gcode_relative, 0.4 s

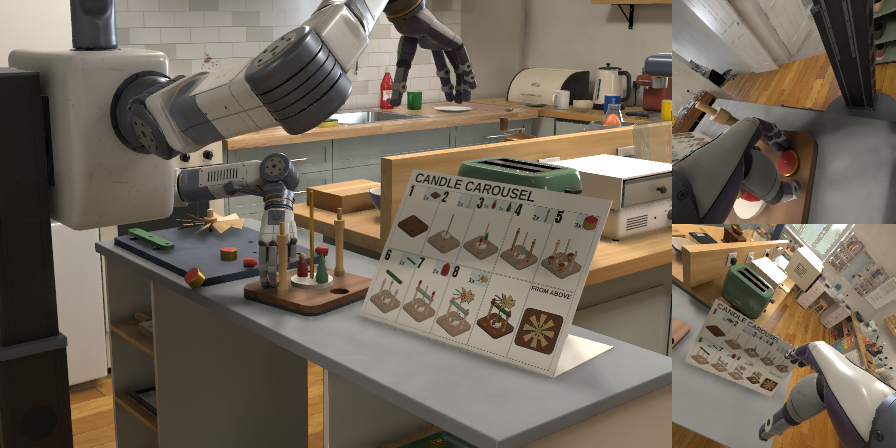R 409 -395 436, 0 0 -100, 100 0 0, 96, tips 15 -12 123, 21 106 124, 4 106 125, -13 107 122, -28 104 102. L 423 69 37, 0 -1 -100, 61 79 -1, 52, tips 15 -11 124, 24 -78 125, 6 -79 125, -10 -40 65, -22 -39 58. Base. Camera -543 -1424 563, 59 78 -23, 80 -60 0

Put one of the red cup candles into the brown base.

T2 G91 G1 X0.1 Y0.2 Z1.6 A0.0 B0.0 C0.0 S50.7
T2 M100 (thumb) -0.1 3.6 0.8
T2 M100 (index) 0.0 -4.2 1.0
T2 M100 (middle) 0.0 -3.2 0.7
T2 M100 (ring) 0.1 -0.5 0.6
T2 M100 (little) 0.4 -0.5 0.7
